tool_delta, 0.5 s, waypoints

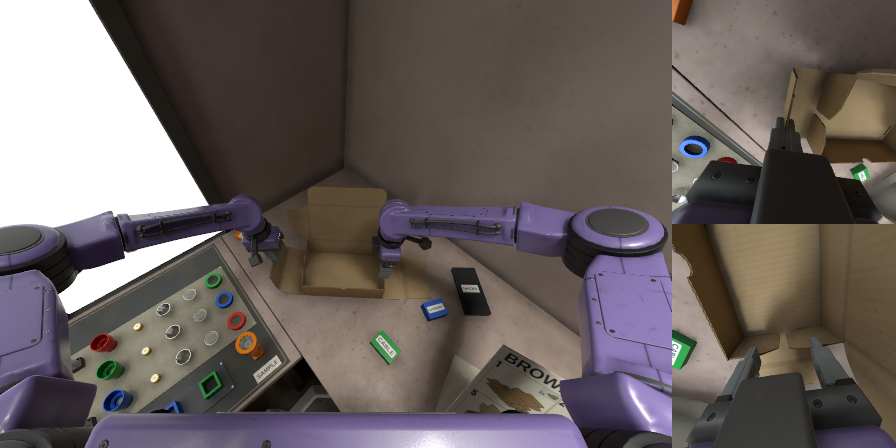R 141 657 371, 0 100 1, 3 -1 100, 72. L -178 653 384, 18 98 -1, 98 -18 -4, 2. Base. Head 0 52. Camera 739, 0 79 62, 100 0 0

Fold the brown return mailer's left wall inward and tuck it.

R498502508502500500501 L502588470540500501498 B500500500
